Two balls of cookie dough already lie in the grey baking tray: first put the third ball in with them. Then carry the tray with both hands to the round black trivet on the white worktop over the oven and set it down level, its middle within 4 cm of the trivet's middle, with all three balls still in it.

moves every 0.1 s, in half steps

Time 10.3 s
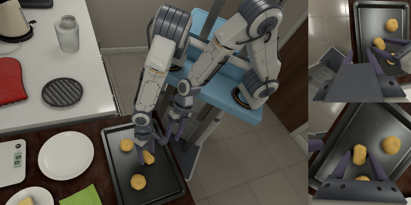C550 R534698339524595479436500423056e527568373 L556683352496593463408482465043e583555382

R490440503500502498500
R480424503500506498486
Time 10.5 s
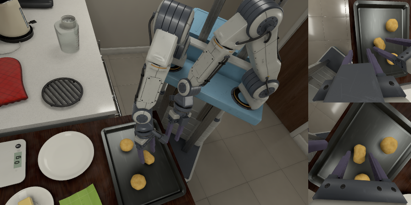C550 R534694339525595479436500423056e527564376 L556683352496593463408482465043e583555382

R455432495500516500500
R429450486500528500500
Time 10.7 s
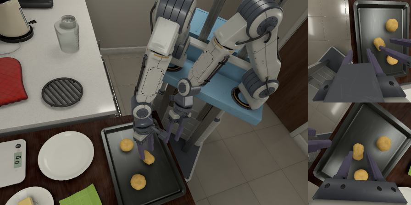C550 R532689339525595479435500424042e527560380 L556683352496593463408482465043e583555382

R408472479500538500500
R399486476500542498500
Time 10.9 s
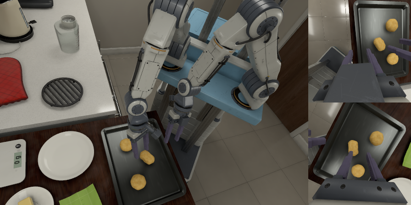C550 R524684337522595476427500432042e525559383 L556683352496593463408482465043e583555382

R397492475498544498500
R399496476498544498500
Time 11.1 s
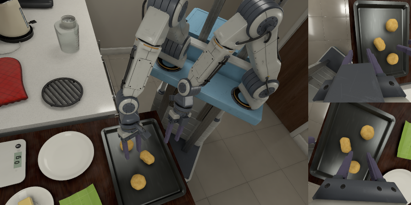C550 R515684335519594473419500442042e521560384 L556683352496593463408482465043e583555382

R406496480498540500500
R416496482498536500500
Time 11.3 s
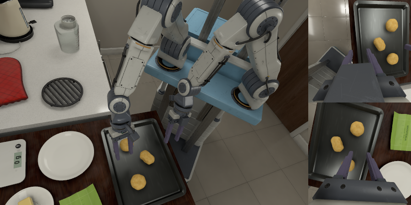C550 R507683333516594470412500452042e518561384 L556683352496593463408482465043e583555382

R435498485498528500500
R454498489500520500500
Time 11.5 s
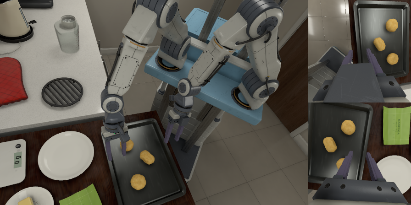C550 R501683331514594469408500460042e516562385 L556683352496593463408482465043e583555382

R473498492500512500500
hold
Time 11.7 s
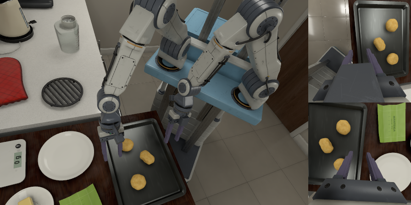C550 R498683331513594468407500464042e515563385 L556683352496593463408482465043e583555382

R496500499
hold
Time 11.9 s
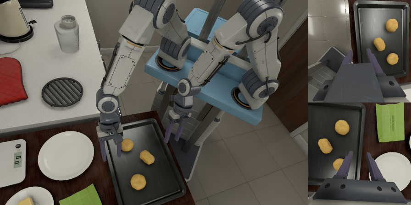C550 R498683330512594468406500465042e514563385 L556683352496593463408482465043e583555382

hold
R501514496 L499512496
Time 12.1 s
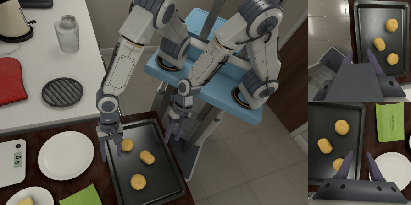C550 R498683330512594468406500465042e514563385 L556683352496593463408482465043e583555382

R505528491 L501528490
R506548485 L499548482
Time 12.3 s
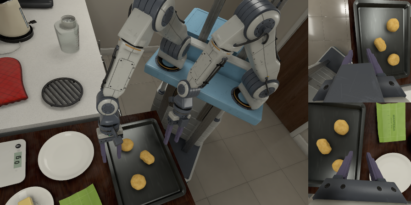C550 R498686329512594468406500465042e514564383 L556685351496593462408482465043e581556381

R507560481 L498558476
R507558481 L498558476
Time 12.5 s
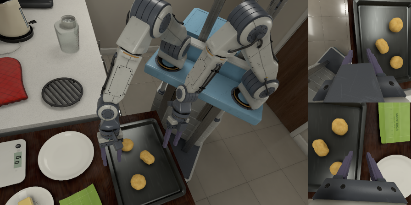C550 R499691328512594468406500465042e513567381 L556690349497593463408483465043e578559379

R506552483 L499552478
R504540487 L500542484
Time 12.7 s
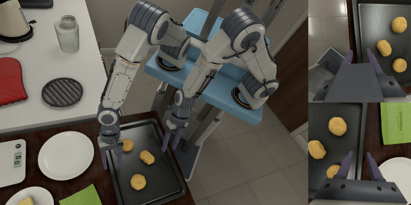C550 R499695327512594468406500465042e512571378 L556695348497593463408483465043e574563376

R504532489 L500534488
R503520493 L499522492
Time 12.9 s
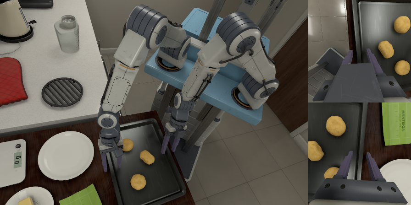C550 R500697326512594468406500465042e512573376 L556697347497593463408483465043e572566375

hold
hold
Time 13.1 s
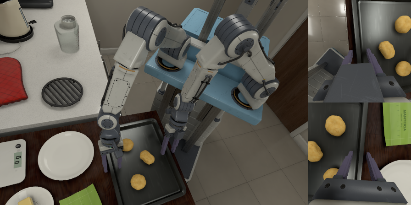C550 R500699325512594468406500465042e511574375 L556698346496593463408482465043e571567374

R500500500500500500460 L500500500500500500460
R500500500500500500460 L500500500500500500460
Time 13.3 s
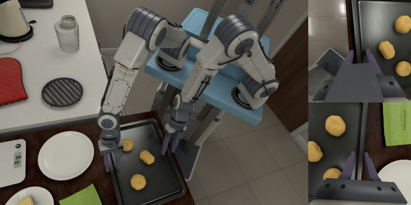C550 R500699325512594468406500465028e511574375 L556698346496593463408482465038e571567374

R500500500500500500472 L500500500500500500462
hold
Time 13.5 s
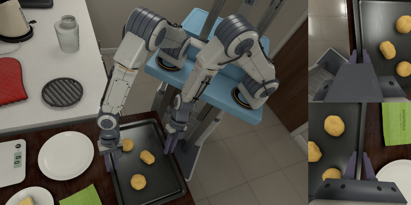C550 R499698325512594468406500465019e511574375 L556699347497593463408483465017e571567374

R504498501 L493496497
R504490501 L493488497
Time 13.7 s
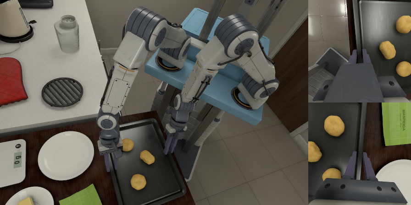C550 R499698325512594468406500465019e511574375 L556699347497593463408483465017e571567374

R504480501 L493478497
R506466501 L496466499
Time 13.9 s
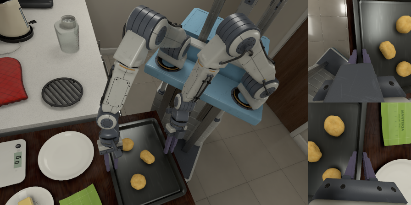C550 R499697325512594468406500466019e511574376 L556697346497593463408483465017e572566374

R506456501 L496456499
R506450501 L496450499
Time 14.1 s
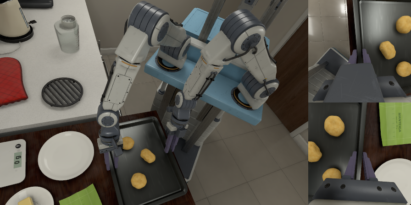C550 R499694325512594468406500466019e512571377 L556695346497593463408483465017e574564375

R506450501 L496446499
R507456503 L496452499
